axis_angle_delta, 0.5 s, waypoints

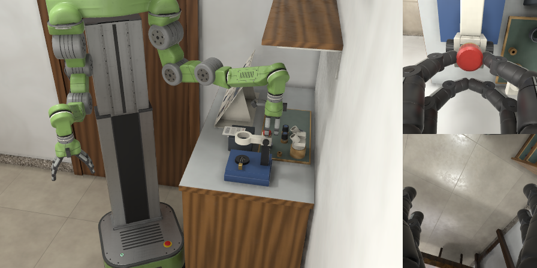R 373 -267 124, 0 0 -100, 0 100 0, 126, tips 18 -74 147, 18 74 147, -18 74 147, -18 -74 147. L 487 523 221, 0 0 -100, -88 48 0, 24, tips 18 20 146, 18 -21 146, -18 -6 141, -18 4 141. Base. Camera 1801 -173 1155, -80 24 -54, 30 95 -1

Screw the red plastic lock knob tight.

right position: 0.0 0.0 0.0; rotation: 0.95 0.30 0.01 0.1; index: 0.0 0.0 0.0; middle: 0.0 0.0 0.0
left position: 0.9 -1.4 0.1; rotation: 0.00 0.00 -1.00 56.5; gripper: 1.0; thumb: 0.0 -2.8 -1.3; index: 0.0 3.9 -2.0; middle: 0.0 2.1 -1.2; ring: 0.0 -2.0 -1.2
base: 0.0 0.0 0.0
